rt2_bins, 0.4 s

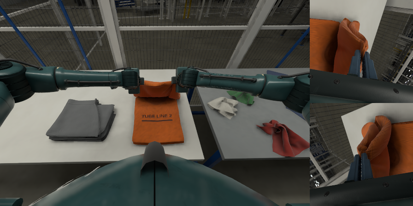R 623 -120 1024, 76 3 -65, -65 -1 -76, 3. L 614 94 1023, 76 2 -66, 65 1 76, 7. Base. Head 0 48. Camera 108 0 1422, 67 0 -74, 0 -100 0

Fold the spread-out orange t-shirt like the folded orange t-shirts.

0 111 128 117 128 126 128 255 111 128 116 128 126 128 246 128 128 128 128 128
